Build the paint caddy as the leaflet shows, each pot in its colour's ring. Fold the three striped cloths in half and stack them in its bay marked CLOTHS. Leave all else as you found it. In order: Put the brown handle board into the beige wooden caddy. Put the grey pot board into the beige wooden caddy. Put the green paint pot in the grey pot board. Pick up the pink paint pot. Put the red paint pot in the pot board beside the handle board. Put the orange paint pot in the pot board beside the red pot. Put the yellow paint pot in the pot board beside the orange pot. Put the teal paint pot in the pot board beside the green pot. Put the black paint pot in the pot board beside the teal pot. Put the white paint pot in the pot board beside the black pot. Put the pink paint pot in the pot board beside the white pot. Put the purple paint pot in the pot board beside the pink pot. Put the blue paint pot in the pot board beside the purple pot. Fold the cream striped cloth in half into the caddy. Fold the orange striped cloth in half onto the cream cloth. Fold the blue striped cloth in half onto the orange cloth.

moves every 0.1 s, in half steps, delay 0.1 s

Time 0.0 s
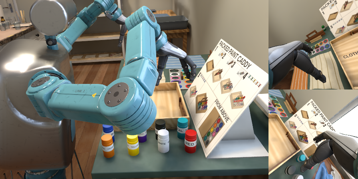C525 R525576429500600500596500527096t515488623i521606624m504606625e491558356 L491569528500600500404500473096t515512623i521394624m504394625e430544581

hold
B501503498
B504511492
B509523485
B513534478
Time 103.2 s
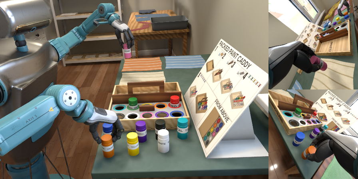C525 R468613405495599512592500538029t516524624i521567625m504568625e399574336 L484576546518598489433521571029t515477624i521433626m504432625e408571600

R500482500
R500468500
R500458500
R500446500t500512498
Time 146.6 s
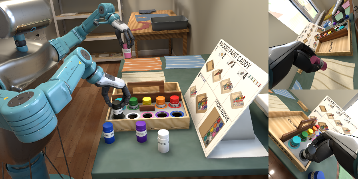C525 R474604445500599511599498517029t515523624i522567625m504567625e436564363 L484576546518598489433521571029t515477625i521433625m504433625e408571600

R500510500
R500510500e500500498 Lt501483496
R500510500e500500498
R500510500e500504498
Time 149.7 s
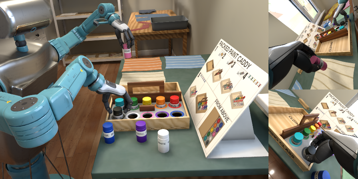C525 R475610445500599511599498517040t515520624i522574626m504574625e436567363 L484576546518598489433521571029t515477625i521433625m504433625e408571600

R500492500
R500482500
R500470500
R500464498
R502456498
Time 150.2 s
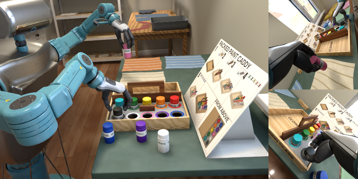C525 R475607445500599511599498517039t515520624i522574626m504574625e436565363 L484576546518598489433521571029t515477625i521433625m504433625e408571600

R509452492t500499500
R522464476
R540478459i499501500m500501500
R554490444500502500500t500499500
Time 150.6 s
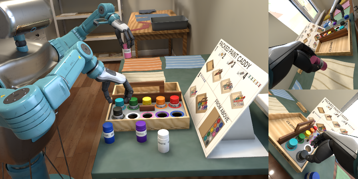C525 R476598444500599511599498517040t515520624i522574626m504574625e435561362 L484576546518598489433521571029t515477625i521433625m504433625e408571600

R562496437500502500500t500498500i500502500m500502500e480506475
R566500432500502500500e482506479 Lt500482495i500509498
R566500432500502500500t500498500i500502500m500502500e488506486
R566502432e492508491
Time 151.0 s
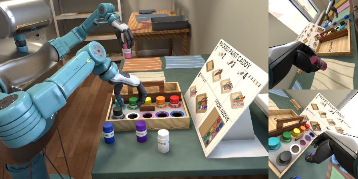C525 R490596430500599511599499515043t515518624i521576626m504576626e431562357 L484576546518598489433521571029t515477625i521433625m504432625e408572600

R566500434500502500500t500498500i500502500m500502500
R566502434
R562504437500502500500
R552514447
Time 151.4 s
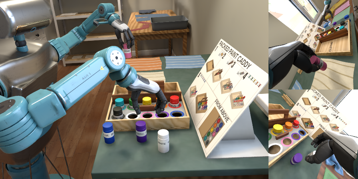C525 R504597416499599511599500514047t515516624i521578626m504578626e430564356 L484576546518598489433521571029t514476624i522432626m504432625e408571600

R538528461498502500500
R523544478 Lt502484496
R511550490
R502550498
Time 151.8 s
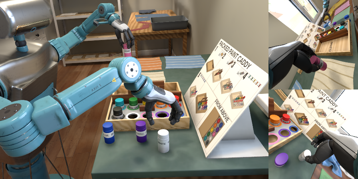C525 R513602407498599511599500513047t515516624i521578626m504578626e431568357 L484576546518598489433521571029t514476624i522432626m504432625e408571600

R500542500e495514495
R500532502e498508498
R500522500
hold
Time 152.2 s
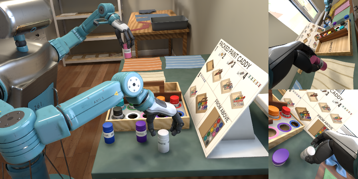C525 R513611407499599511599500513047t515516624i521578626m504578626e430571356 L484576546518598489433521571029t515477624i522432626m504432625e408571600

R500506500
hold
Rt500505500i500495500m500494500
hold
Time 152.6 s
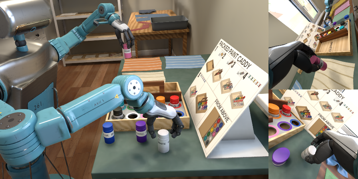C525 R513613407499599511599500513047t515516624i521578626m504578626e430572356 L484576546518598489433521571029t515477624i522432626m504432625e408571600

Rt500505500i500495500m500494500
Rt500504500i500494500m500494500
Rt500504500i500494500m500494500
Rt500504500i500494500m500494500
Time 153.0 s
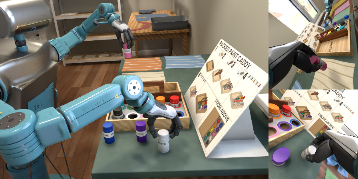C525 R513613407499599511599500513037t515521624i521573626m504572626e430572356 L484576546518598489433521571029t515477624i522432626m504432625e408571600

Rt500499500i500494500m500499500 Lt503483496
Rt500504499i500497499m500498499
Rt500511498i500495498m501497498
Rt501516497i499493498m501495498
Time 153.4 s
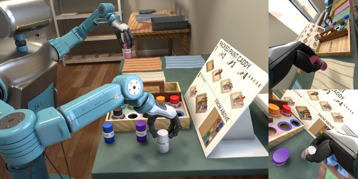C525 R513613407499599511599500513032t515521625i521567626m504568626e430572356 L484576546518598489433521571029t516477624i522432626m504432625e408571600

Rt501512498i499494499m500496499
Rm500495499
Ri500493498
hold
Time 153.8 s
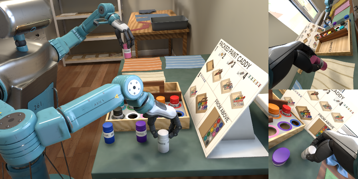C525 R513613407499599511599500513030t515523624i521567626m504568625e430572356 L484576546518598489433521571029t516477624i522432626m504432625e408571600

hold
R500492500
R500482500
R500470500
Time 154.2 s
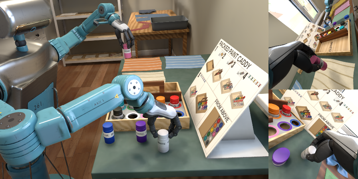C525 R513613407499599511599500513030t515523624i521567625m504567626e430572356 L484576546518598489433521571029t516477624i522432626m504432625e408571600

R500460500
R500448500t501512497
R498440500t501514497i499492498m500495498
R497436505t501516497i499491498m500494498
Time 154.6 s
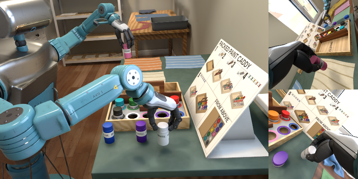C525 R513604407499599511599500513030t515523624i521567625m504567626e431568356 L484576546518598489433521571029t516477624i522432626m504432625e408571600

R494436511t501516496e501466506
R482454527i500490497e501468506 Lt500483496
R471476545
R463490559
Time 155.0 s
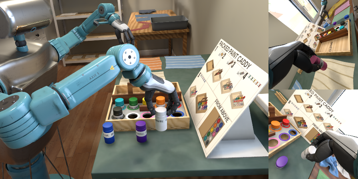C525 R511592409499599511599500513029t516523624i521567625m504567626e431562358 L484576546518598489433521571029t516477624i522432626m504432625e408571600

R460498563
R458500564
R458500564
R458500566
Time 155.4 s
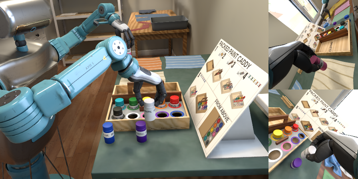C525 R503591422499599511599500513029t516523624i522567625m504567626e433560360 L484576546518598489433520571029t515477624i522432626m504432625e408571600

R458500566
R458500566
R460502563e517484528
R468512552
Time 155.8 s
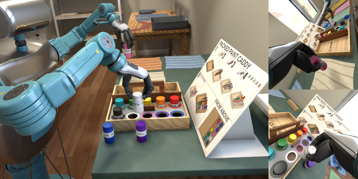C525 R495591435499599511599500513029t516523624i522567625m504567626e436559364 L484576546518598489433520571029t515477624i522432626m504432625e408571600

R479524534500500500500
R490532516
R497536505
R498532500
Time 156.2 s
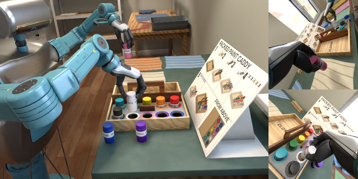C525 R489596444499599510599499513029t516523624i522567625m504567626e438559368 L484576546518598489433521571029t515477624i522432626m504432625e408571600

R500522500
R500510500
R500504500
hold
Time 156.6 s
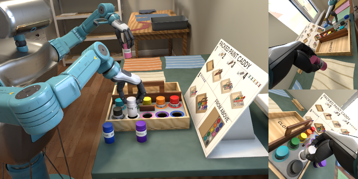C525 R489601444499599511599500513029t516523624i522567625m504567626e439562367 L484576546518598489433521571029t515477624i522432626m504432625e408571600

hold
hold
hold
Lt502483496
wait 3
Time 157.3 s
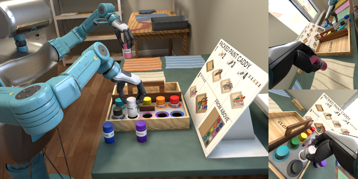C525 R489601444499599511599500513029t516523624i522567625m504567626e439562367 L484576546518598489433521571029t515477624i522432626m504432625e408571600

R500500500498500498500
R502502502496500499500
R502504502496500499500
R500504502
R500506500
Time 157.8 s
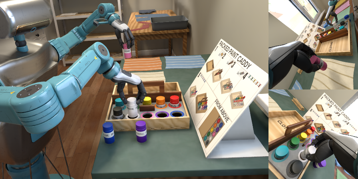C525 R489601444500600509599499513029t516523624i522567625m504567626e439561368 L484576546518598489433521571029t515477624i522432626m504432625e408571600

R500508500
R500510500
R500510500
R500512498
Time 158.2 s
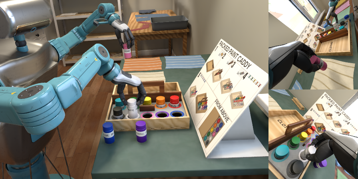C525 R489603445500600508599499513029t516523624i522567625m504567626e439562368 L484576546518598489433521571029t515477624i522432626m504432625e408571600

R500512500
R500512500
R500510500
R500510500
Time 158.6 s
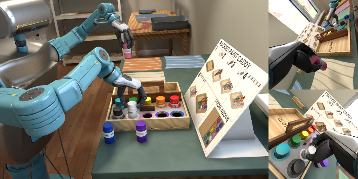C525 R489605444500600508599499513029t516523624i522567625m504567626e439564368 L484576546518598489433521571029t515477624i522432626m504432625e408571600

R500510500
R500512500
R500512500
R500510500
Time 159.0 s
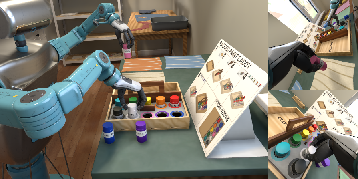C525 R489608444500600508599499513029t516523624i522567625m504567626e439565368 L484576546518598489433521571029t515477624i522432626m504432625e408571600

R500510500
R500510500
R500508500
R500506500
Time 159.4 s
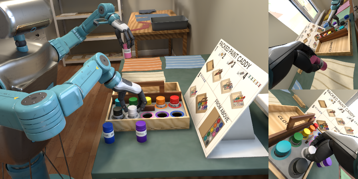C525 R489610444500600508599499513029t516523624i522567625m504567626e439567368 L484576546518598489433521571029t515477624i522432626m504432625e408571600

R500506500
R500508500
R500500500
hold
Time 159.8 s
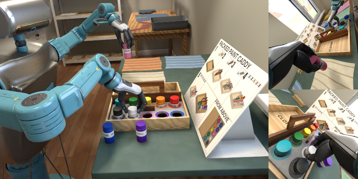C525 R489611445500600508599499513029t516523624i522567625m504567625e439567368 L484576546518598489433521571029t515477624i522432626m504432625e408571600

hold
R500500500
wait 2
Rt501510498i499495499m501496499
Rt500502500i500499500m500499500 Li499511498m500505499
Rt500499500i500501500m500501500
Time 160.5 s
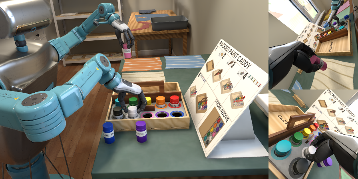C525 R489611445500600508599499513029t516523624i522567625m504567626e439567368 L484576546518598489433521571029t515477624i522432626m504432625e408571600

Rt500499500i500501500m500502500
Rt500498500i500502500m500502500
Rt500498500i500502500m500503500
Rt500498500i500502500
Rt500499500i500503500m500504500
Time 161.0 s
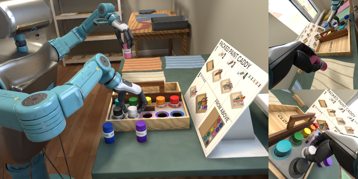C525 R489611445500600508599499513036t515520624i522570625m504571626e439567368 L484576546518598489433521571029t515477624i522432626m504432626e408571600

Rt500501500m500502500
Rt500501500
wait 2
R500496500 L501500492
R500490500 L503500479
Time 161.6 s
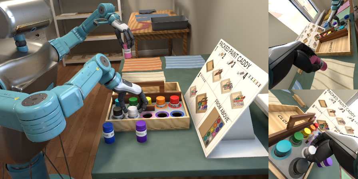C525 R489611445500600508599499513038t515520624i522572625m504573626e439567368 L484576546518598489433521571029t515477624i522432626m504432626e408571600

R500484498i499501500 L505498467500498500500
R500480500 L507498454
R500472500 L509498442500498500500
R500466500 L511498431
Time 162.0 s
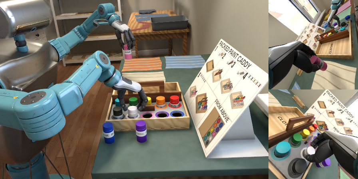C525 R489608444500600508599499513038t515520624i521573625m504573626e439566368 L485576539518598489432520571029t515477624i522432626m504432626e412570600

R500464498 L511498419500498500500
R501464494500498500500 L514498413500496498500
R502468488 L514498411
R503474479500496502500t500499500m500501499 L513498409498498500500
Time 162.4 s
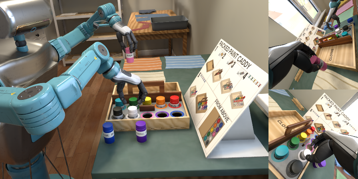C525 R489601444500600508599499513038t515520624i521573625m504573626e439562368 L487576525518598489431520570029t515477624i522432626m504432626e423564596

R503482471500494502500 L513498409498496500500e562464461
R502488463500492500500i500501500 L513498409e563462455
R503490459500492500500 L512498411500496498500e564464447
R503492459500492500500t500499500i500501500m500501500 L514500411e563464439
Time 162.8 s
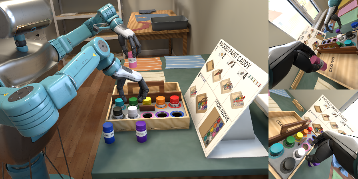C525 R490596439499600508599500517039t515520624i521573625m504574625e436561364 L490576506518598489430521568029t515477624i522432626m504432626e437557588

R503492459502492500500i500501500 L514500411500496500500
R503494457502492502500t500499500i500501500 L514498411498496500500
R505492457500492502500 L515498410498494500500
R503492459500492500500t500499500i500501500m500501500e476498476 L517500410498494500500
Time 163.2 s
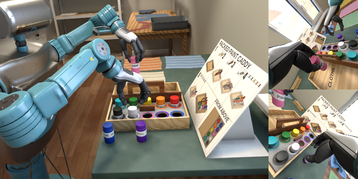C525 R490594429498600509597500524041t515519624i521575625m504575625e431562357 L494575484518598490428520566029t515477624i522432626m504432626e450550574

R503492459500492500500 L517502410498494500500
R503492457500492500500t500498500i500501500m500502500 L518502412498492500500
R503492457500492500500 L518502412498492500500e530476412
R503492459500492500500i500501500 L516502412498492500500
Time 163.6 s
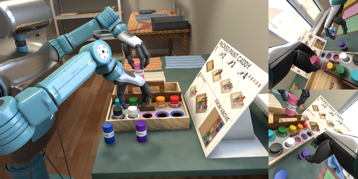C525 R491592420497600509596500529043t515518624i521576625m504576625e426563352 L498576465518598490424520562029t515477624i522432626m504432626e460545557

R503492459500492500500i500501500 L515510420498492500500
R505492459502492500500t500499500i500501500 L513524433498494500500
R505494459502492502500i500501500 L510542452498496500500
R503494459500492502500t500499500i500501500m500501500 L507556468
